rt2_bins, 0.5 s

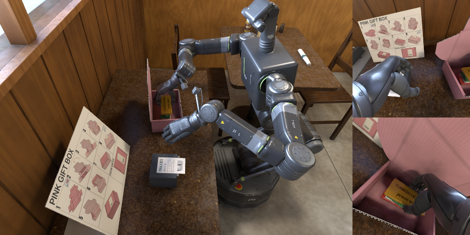R 528 15 87, 2 0 -100, 100 0 2, 50, tips 14 10 124, 21 75 125, 4 75 125, -13 76 121, -27 72 109. L 497 293 165, 11 -41 -91, -96 -27 0, 57, tips 15 -10 124, 21 -83 126, 4 -83 126, -12 -84 122, -27 -85 110. Base. Camera 544 960 899, -6 -72 -70, -100 8 0

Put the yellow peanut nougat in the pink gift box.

0 128 127 104 128 128 128 119 128 112 130 128 136 129 128 133 129 128 131 128 128 129 128 128 128 128 128 128 128 103 128 128 128 128 128 128 128 128 128 128 128 128 128 128 128 128 128 128
